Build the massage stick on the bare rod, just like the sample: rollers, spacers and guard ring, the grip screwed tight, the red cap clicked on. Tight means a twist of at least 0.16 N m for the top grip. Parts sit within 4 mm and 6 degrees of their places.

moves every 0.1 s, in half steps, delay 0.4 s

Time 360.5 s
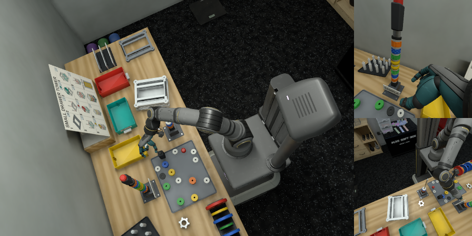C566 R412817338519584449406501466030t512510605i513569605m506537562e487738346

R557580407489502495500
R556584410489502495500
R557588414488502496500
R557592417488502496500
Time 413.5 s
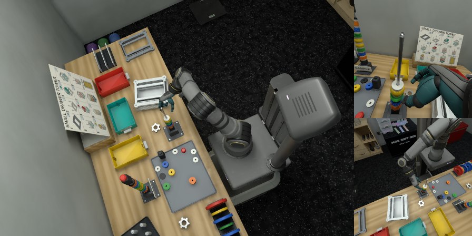C566 R431824397499584445400500502023t513515605i513564605m506537558e481743363

R544528409502486499500
R526540397503486500500e541480471
R507550388504484499500e524488471
R489556383504484499500
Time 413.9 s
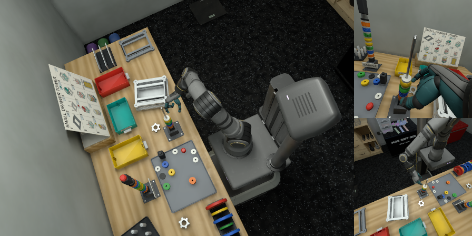C566 R440823394501585447400500498029t513510605i513568605m506537562e486740362

R477560382504486499500
R469564382506488501500
R464564386506490501500
R461564388508490501500
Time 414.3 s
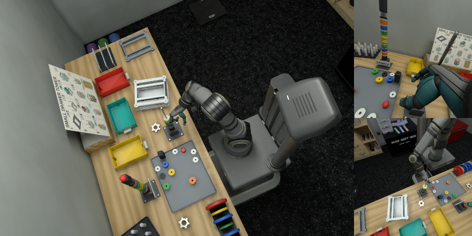C566 R445830375505586449401500489030t513510605i513568605m506537562e494736357

R458564388508492501500
R457566389508492501500
R459568392508494501500
R462570400509496503500
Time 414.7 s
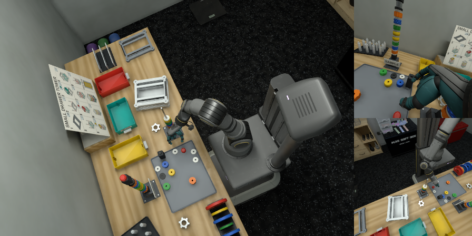C566 R440841356509587452402500482030t513510605i513568605m506537562e490737352

R469572417508498504500
R475574437
R483572461502500503500
R491568480501500502500
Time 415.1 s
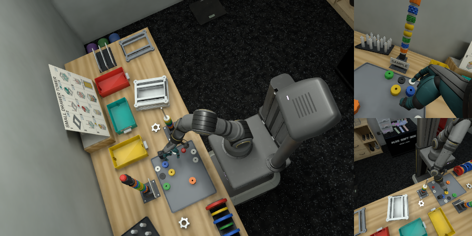C566 R432852338511590457403501477030t513510605i513568605m506537562e482741345

R494554492
R499538498
R499520498
R500508500
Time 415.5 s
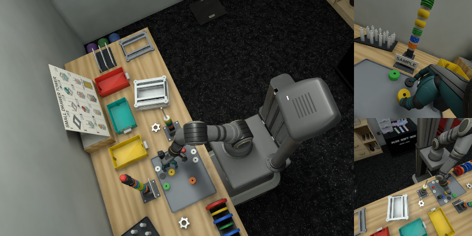C566 R429864328510591460403500476030t513510605i513568605m506537562e473749338

hold
hold
hold
hold
